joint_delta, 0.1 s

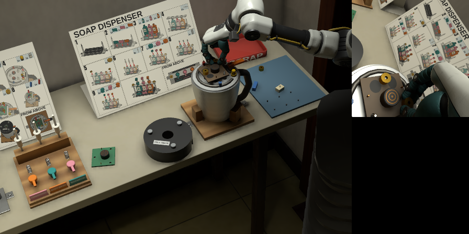R joints 4 37 115 26 -81 23, 452 -382 1001, -1 0 -100, 99 -15 -1, 7, tips 16 36 123, 24 58 124, 6 58 125, -9 40 59, -21 40 53. Torso joints 452. Base. Camera 206 1011 2150, 19 -69 -70, -98 -20 -7

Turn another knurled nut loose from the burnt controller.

R486604478719592316493t503533484i497484494m499484492r499501498l500501498 B500500500
